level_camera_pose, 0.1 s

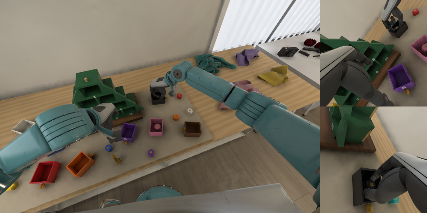R -12 512 440, 0 100 -1, -87 0 48, 11, tips 15 29 124, 15 65 125, 7 45 63. L -168 410 215, 0 100 0, 4 0 -100, 66, tips 15 9 124, 16 -101 125, 6 -43 74. Base. Camera 1314, 0 81 59, 100 0 0
R497628360500600499413500548011t500500500i500500500m500500500 L458603304500600500504500400066t500500500i500500500m500500500 B500500500

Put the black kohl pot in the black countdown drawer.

R497628360500600500413500549012t500499500i500501500m500500501 L453610302500600500474500404051t500489500i500511500
